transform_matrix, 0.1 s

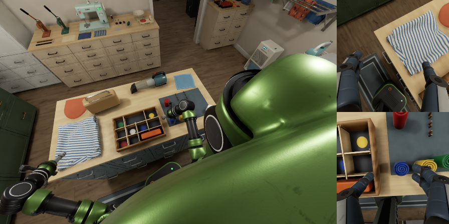R 424 -282 139, 31 -7 -95, -24 -97 -1, 84, tips 0 -51 146, 12 50 147, -12 50 146. L 466 433 245, 40 31 -86, 63 -77 1, 126, tips 0 75 145, 12 -74 147, -12 -74 147. Base. Head -34 60. Camera 89 -38 933, 41 -28 -87, -56 -83 0
right matrix: 0.918 -0.244 0.312 0.424 -0.233 -0.970 -0.071 -0.282 0.320 -0.007 -0.947 0.139; gripper: 0.084; thumb: 0.000 -0.051 0.146; index: 0.012 0.050 0.147; middle: -0.012 0.050 0.146
left matrix: 0.665 0.633 0.396 0.466 0.549 -0.774 0.315 0.433 0.506 0.008 -0.863 0.245; gripper: 0.126; thumb: 0.000 0.075 0.145; index: 0.012 -0.074 0.147; middle: -0.012 -0.074 0.147
base: 0.000 0.000 0.000
head: -0.595 1.051

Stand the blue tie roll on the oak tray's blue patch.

right matrix: 0.909 -0.244 0.337 0.422 -0.227 -0.970 -0.089 -0.308 0.348 0.005 -0.937 0.122; gripper: 0.085; thumb: 0.000 -0.052 0.146; middle: -0.012 0.050 0.147
left matrix: 0.665 0.633 0.396 0.466 0.549 -0.774 0.315 0.434 0.506 0.008 -0.863 0.245
head: -0.593 1.051
